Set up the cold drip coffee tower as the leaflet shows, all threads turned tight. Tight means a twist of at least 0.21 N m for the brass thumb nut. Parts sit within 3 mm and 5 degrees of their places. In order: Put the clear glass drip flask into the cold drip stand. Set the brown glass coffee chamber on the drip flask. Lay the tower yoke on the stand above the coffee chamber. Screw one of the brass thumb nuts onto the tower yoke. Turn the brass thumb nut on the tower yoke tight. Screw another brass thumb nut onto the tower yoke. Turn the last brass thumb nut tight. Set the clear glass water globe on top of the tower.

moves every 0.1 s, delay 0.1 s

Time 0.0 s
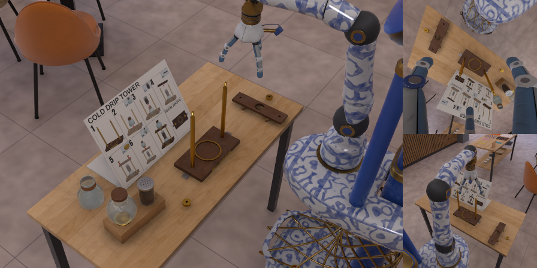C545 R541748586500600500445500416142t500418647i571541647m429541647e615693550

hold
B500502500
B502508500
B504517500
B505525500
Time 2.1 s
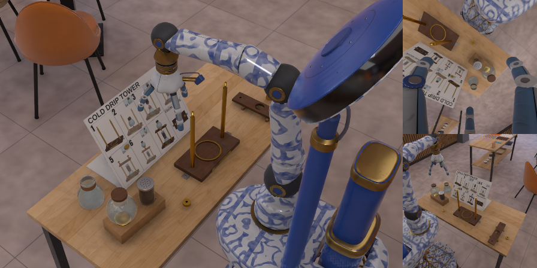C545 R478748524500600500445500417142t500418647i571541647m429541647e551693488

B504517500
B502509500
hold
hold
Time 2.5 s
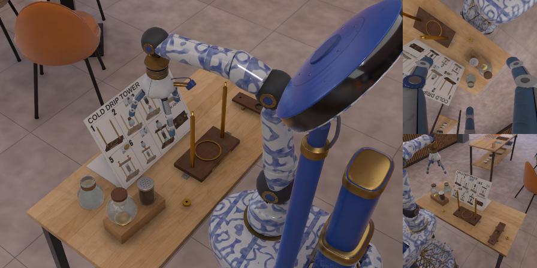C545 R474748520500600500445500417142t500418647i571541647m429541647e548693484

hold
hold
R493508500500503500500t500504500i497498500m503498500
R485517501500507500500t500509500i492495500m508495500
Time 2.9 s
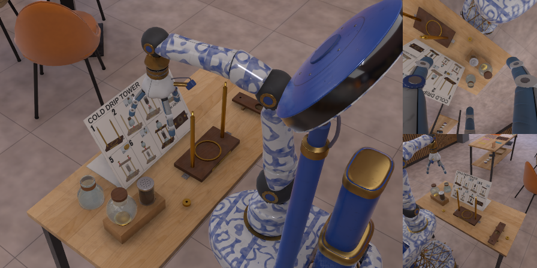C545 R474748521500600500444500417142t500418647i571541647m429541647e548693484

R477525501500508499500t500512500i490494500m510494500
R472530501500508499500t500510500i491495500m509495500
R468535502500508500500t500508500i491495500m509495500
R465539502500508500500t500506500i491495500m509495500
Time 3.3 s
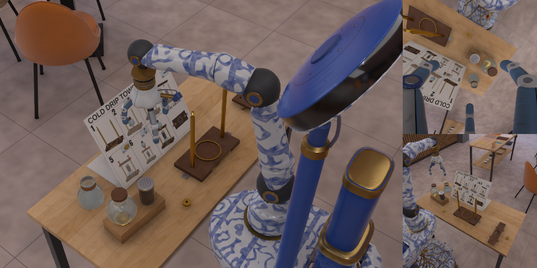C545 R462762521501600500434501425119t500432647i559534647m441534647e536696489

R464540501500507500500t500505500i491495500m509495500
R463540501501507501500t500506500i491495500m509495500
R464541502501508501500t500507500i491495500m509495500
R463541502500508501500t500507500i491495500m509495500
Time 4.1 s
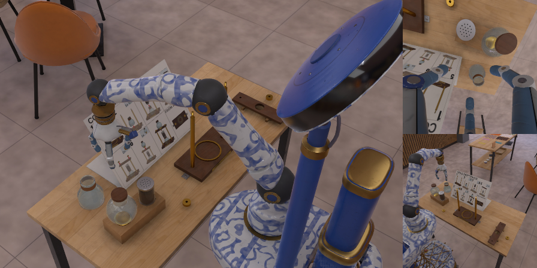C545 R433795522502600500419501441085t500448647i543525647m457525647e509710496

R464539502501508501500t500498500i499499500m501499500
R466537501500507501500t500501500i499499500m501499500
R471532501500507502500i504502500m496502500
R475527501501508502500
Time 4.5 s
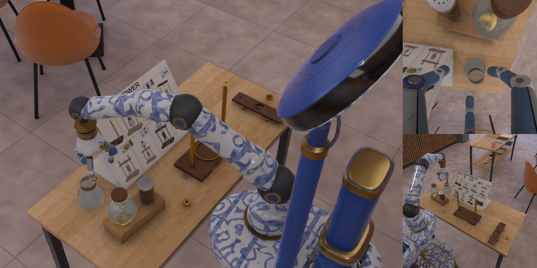C545 R417813523502600499412501452078t500450647i540523647m460523647e491729499

R481520501501508501500
R486515501500507501500
R493508501500505501500
hold
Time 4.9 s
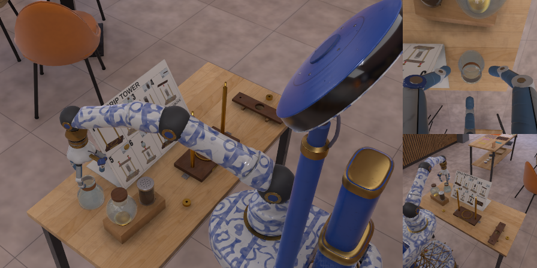C545 R411820523501600500408501461080t500451647i542524647m458524647e486738500

hold
hold
R498510499t500503500i498499500m502499500
R496520498t500505500i496498500m504498500
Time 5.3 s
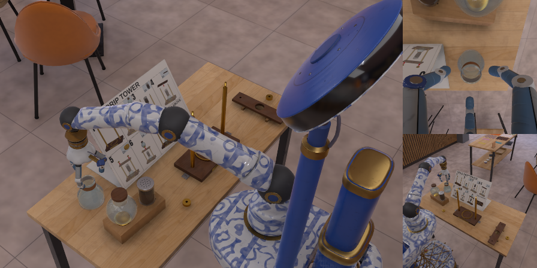C545 R410821523501600500408501461080t500452647i542524647m458524647e486738499

R496525498
R498522499t500505500i496498500m504498500
R500517500t500505500i496497500m504497500
R500511500t500506500i496497500m504497500
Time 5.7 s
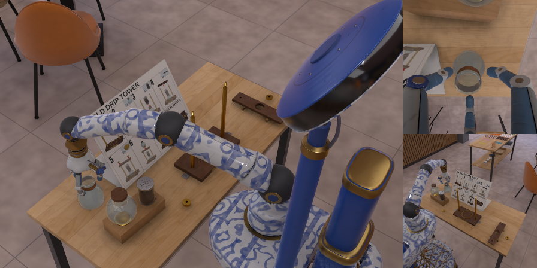C545 R409831522501600500408501461069t500458647i537522647m463521647e483743500

R500506500t500506500i496497500m504497500
Rt500506500i495498500m505498500
Rt500506500i495498500m505498500
Rt500506500i495498500m505498500
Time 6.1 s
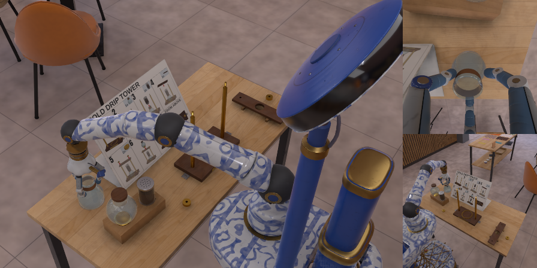C545 R409832522501600500408501461057t500464647i532519647m468519647e483743500

Rt500501500i495497500m505497500
Rt500499499i496497500m505497500
Ri496497500m505497500
Ri495497500m505497500
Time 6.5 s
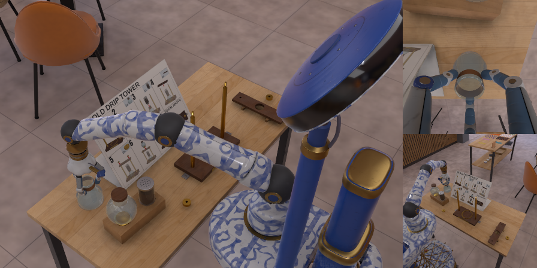C545 R409832522501600500408501461048t500466647i527516647m473516647e483743500

Ri499500500m501499500
Rt500508498i491495496m509495496
Rt500518494i479488489m521488489
Rt500527489i467482480m533482480
Rt500528487i466481478m534481478
Ri467481479m533481479
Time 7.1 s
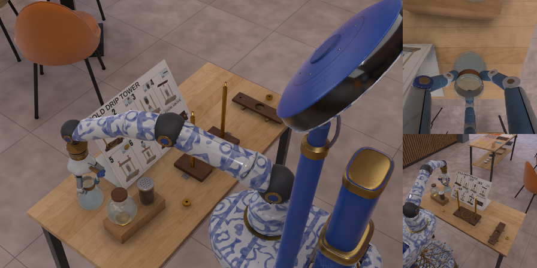C545 R409832522501600500408501461042t500469645i525515646m476514646e483743500

Rt500527488
Ri467480479
R500498500
hold
hold
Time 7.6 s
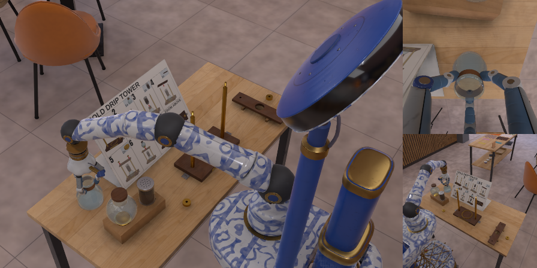C545 R409832522501600500408501461042t500469645i525515646m476514646e483743500

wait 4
R502491499m533482479
R505483496
R513475493
R520470492
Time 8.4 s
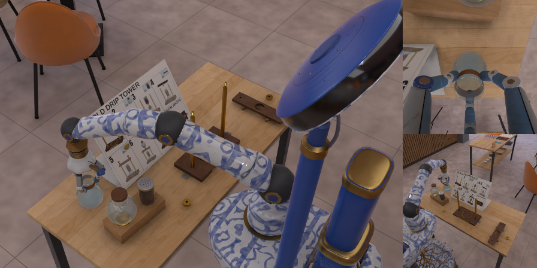C545 R411828521501600500408500461042t500469645i525515646m476514646e486737499

R528465495
R534462500500500500500
R539463509e533460496
R541466517e533466499
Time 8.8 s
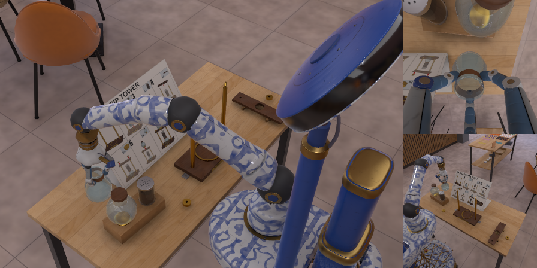C545 R423813520500600500408500461042t500469645i525515646m476514646e498719496

R541470525e531473504
R540474531e529478507
R539479535e525483509
R537483538e522487510
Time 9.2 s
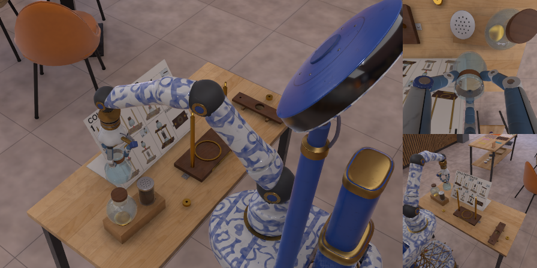C545 R440801531500600500408500461042t500469645i525515646m476514646e511709499

R536487541e519491511
R536490542
R535493543
R534496544
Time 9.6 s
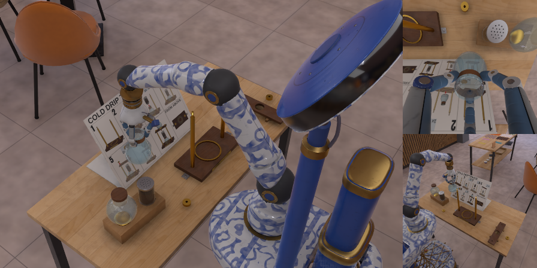C545 R456796549500600500408500461042t500469645i525515646m476514646e519706504

R534499544
R534502544500500500500
R534505543i467479479m534483480
R535508541500500500500
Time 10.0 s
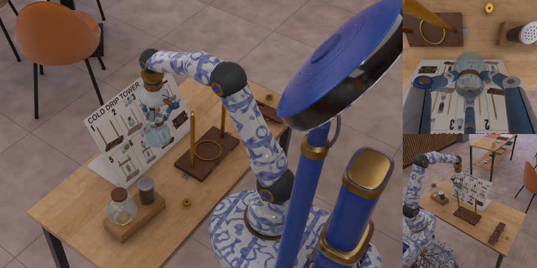C545 R470796568500600500408500461042t500469645i525515646m476514646e523707511

R537512538
R539515535
R540520526
R540524516
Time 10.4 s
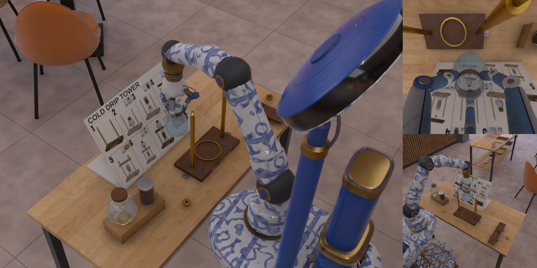C545 R487802583500600500408500461042t500469645i525514646m477515646e527709519

R539527503
R537527493
R531524485
R524520483i466481479m532482480
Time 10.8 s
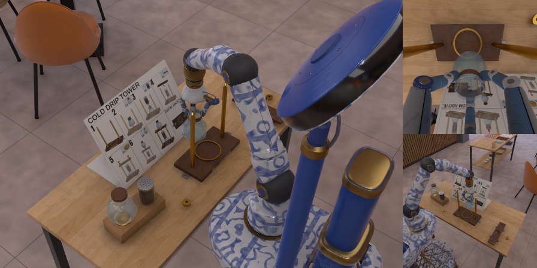C545 R503814584500600500408500461042t500469645i526514646m477515646e532707520

R517514486
R511509490
R506504494
R503501497
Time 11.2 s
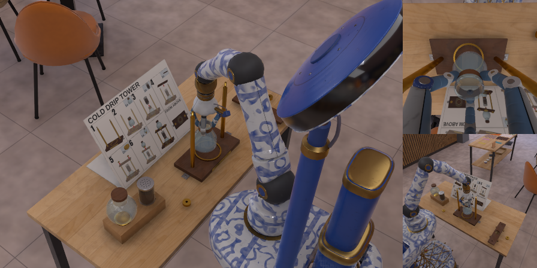C545 R510820578500600500408500461042t500469645i525515646m477514646e534706518

hold
hold
hold
R503506501
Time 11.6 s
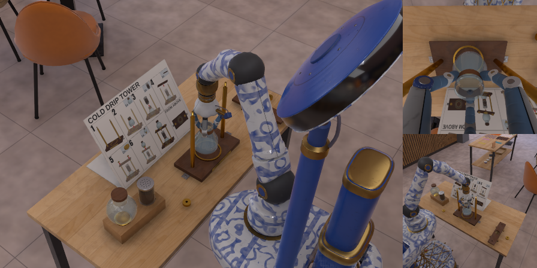C545 R510820578500600500408500461042t500469645i525515646m477514646e534706518

R506512501
R506512500
R503509500
R501507500
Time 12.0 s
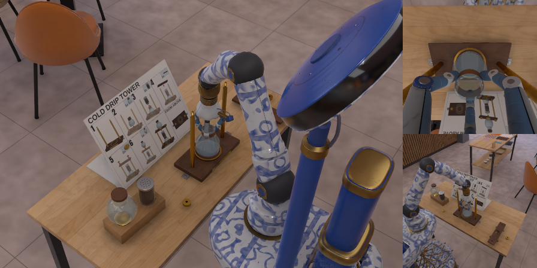C545 R512825578500600500408500461042t500469645i525515646m477514646e534707521

R500505500
R500504499
R500503499
R500502500
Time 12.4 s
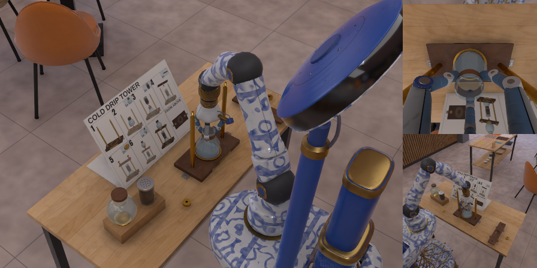C545 R512827578500600500408500461042t500469645i525515646m477514646e533708522

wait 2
Rt500514495i481489492m518490492
R501500500t500499500i499500500m501500500
Ri501500500m499500500
Rt500498500i501500500m499500500
R500500500t500498500i501500500m499500500
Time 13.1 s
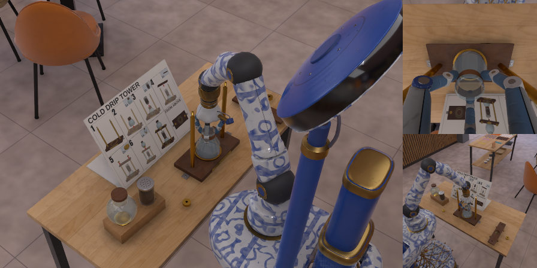C545 R512827578500600500408500461047t500467645i527516646m474516646e533708522

Rt500497500i502501500m499501500
Rt500491501i509505500m490506500
Rt500485501i515508500m483510500
R500495500500499500500t500485501i515508500m484509500
R500485499t500491500i510505500m490505500
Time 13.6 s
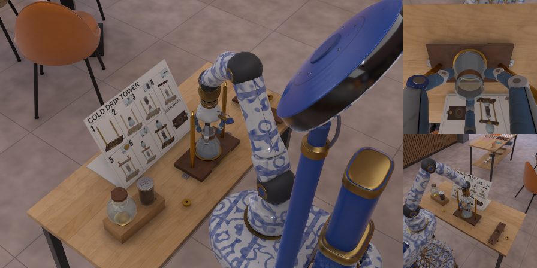C545 R512826578500600500408500460075t500453646i539523647m461524647e533708522

R501473497
R501463494t500499500
R499456489500499500500m499500500
R497451483
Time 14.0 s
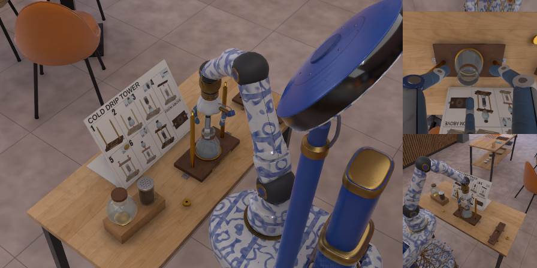C545 R512812575500600501409500459084t500450646i544525646m457525646e538702513

R494452478499499500500
R488460473499499500500
R481472468499498500500
R474485463
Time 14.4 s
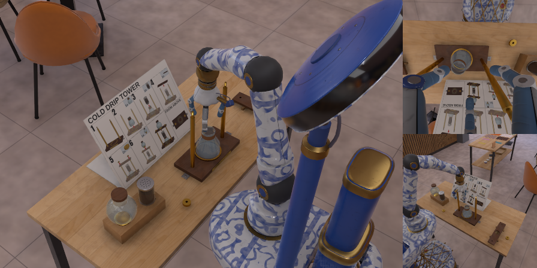C545 R507795564500600501409500458084t500449646i544525646m457525646e544696500

R470496460499499500500
R466506459
R464513460499499500500
R462517461499498500500
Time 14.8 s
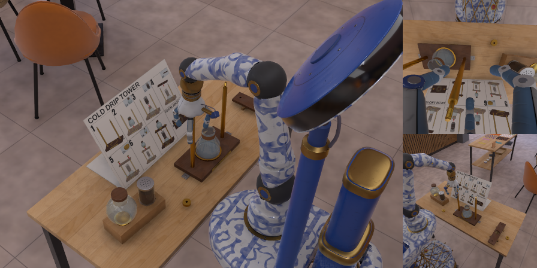C545 R493796547500600500410500457084t500449646i544525646m457525646e543695494

R462519462
R462520463500499500500
R462520464500499500500
R463519465
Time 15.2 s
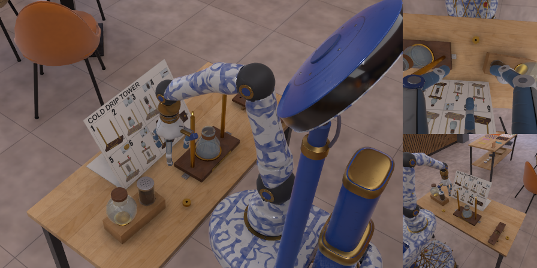C545 R476805531501600500411501455084t500449646i544525646m457525646e535697495

R465517467500499501500e476508497
R470514472500498501500
R475511478
R482508484
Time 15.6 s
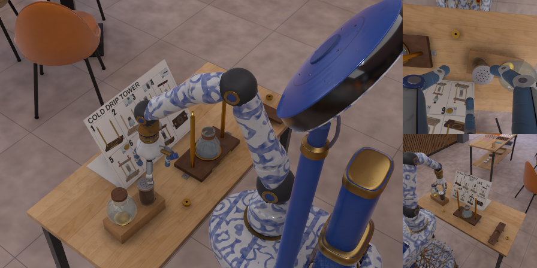C545 R463811518501600500412501453084t500449646i544525646m457525646e525700494

R488505489
R495502495
hold
hold
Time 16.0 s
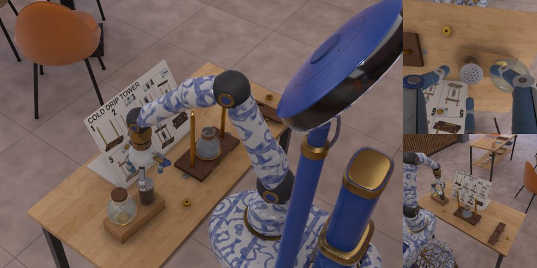C545 R460812515500600500412500453084t500449646i544525646m457525646e523701494

hold
R499511499t500502500i498499500m502499500
R498522499499500501500t500505500i495498500m504498500
R498525499t500505500
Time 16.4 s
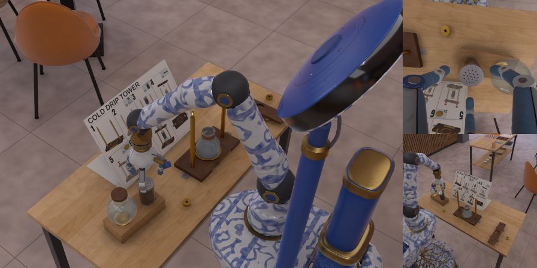C545 R460817515500600500412500453081t500451646i542524646m458524646e520703495

R499522499t500505500i496498500m504498500
R499517499t500505500i496497500m504497500
R500512500t500505500i496497500m504497500
Rt500505500i496497500m504497500
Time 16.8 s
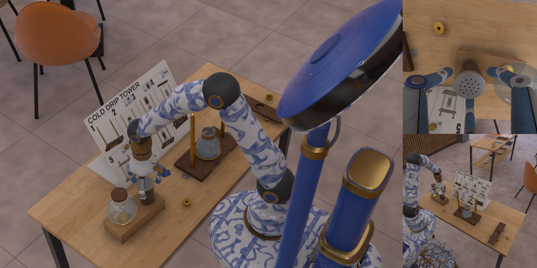C545 R459824515500600499412499453071t500457646i538522647m462522647e517705496

Rt500505500i496498500m504498500
R500500500t500505500i496498500m504498500
Rt500505500i496498500m504498500
Rt500505500i496498500m504498500
